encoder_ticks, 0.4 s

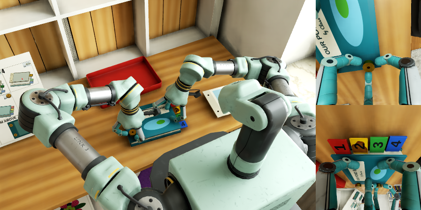R joints 69 35 -74 113 -128 90 85, 459 -49 40, 6 40 -91, -80 56 20, 45, tips 0 -30 133, 27 15 132, -27 15 133. L joints 102 26 -115 114 -111 80 -106, 432 100 37, 0 0 -100, -98 -20 0, 34, tips 0 25 133, 22 -12 132, -22 -12 133. Torso joints 278. Base. Camera -170 299 977, 56 -28 -78, -45 -89 0
2837,2443,1202,3330,591,3074,3011,45,0,-30,133,27,15,132,-27,15,133,3207,2345,736,3345,782,2957,846,34,0,25,133,22,-12,132,-22,-12,133,278,0,0,2048

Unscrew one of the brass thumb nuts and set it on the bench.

2831,2444,1202,3328,592,3070,3011,49,0,-33,134,30,18,134,-27,16,132,3206,2345,737,3345,782,2958,852,24,0,20,133,18,-10,132,-18,-10,133,278,0,0,2048
